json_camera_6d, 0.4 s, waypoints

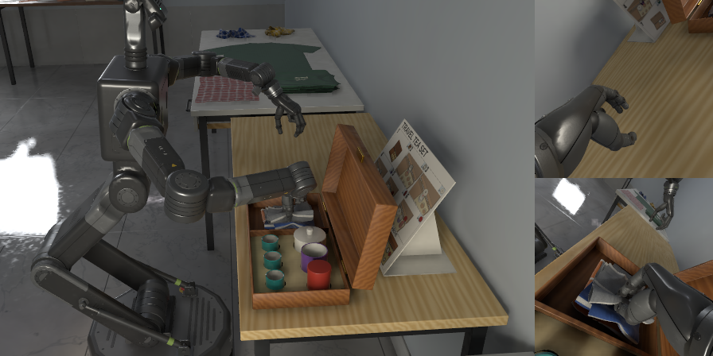R 60 103 1600, 0 82 57, -7 -57 82, 0, tips 15 31 123, 23 46 124, 6 46 125, -10 43 56, -22 42 51. L 76 -166 2005, 1 89 45, -93 -16 33, 45, tips 15 -17 125, 24 -77 125, 6 -77 126, -10 -40 66, -21 -39 60. Base. Camera 870, -1 -89 -45
{"right": {"position": [0.060, 0.103, 1.600], "rotation": [-0.998, 0.039, -0.055, -0.068, -0.568, 0.820], "gripper": 0.000, "thumb": [0.015, 0.031, 0.123], "index": [0.023, 0.046, 0.124], "middle": [0.006, 0.046, 0.125], "ring": [-0.010, 0.043, 0.056], "little": [-0.022, 0.042, 0.051]}, "left": {"position": [0.076, -0.166, 2.005], "rotation": [-0.368, 0.421, -0.829, -0.930, -0.158, 0.332], "gripper": 0.045, "thumb": [0.015, -0.017, 0.125], "index": [0.024, -0.077, 0.125], "middle": [0.006, -0.077, 0.126], "ring": [-0.010, -0.040, 0.066], "little": [-0.021, -0.039, 0.060]}, "base": [0.000, 0.000, 0.000]}

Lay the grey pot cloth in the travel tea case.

{"right": {"position": [0.060, 0.107, 1.600], "rotation": [-0.998, 0.039, -0.055, -0.067, -0.560, 0.826], "gripper": 0.000, "thumb": [0.021, 0.070, 0.105], "index": [0.017, 0.029, 0.115], "middle": [0.004, 0.029, 0.113], "ring": [-0.011, 0.043, 0.056], "little": [-0.022, 0.042, 0.051]}, "left": {"position": [0.077, -0.166, 2.005], "rotation": [-0.374, 0.419, -0.827, -0.927, -0.161, 0.338], "gripper": 0.045, "thumb": [0.015, -0.017, 0.125], "index": [0.024, -0.077, 0.125], "middle": [0.006, -0.077, 0.126], "ring": [-0.010, -0.040, 0.066], "little": [-0.022, -0.039, 0.059]}, "base": [0.000, 0.000, 0.000]}
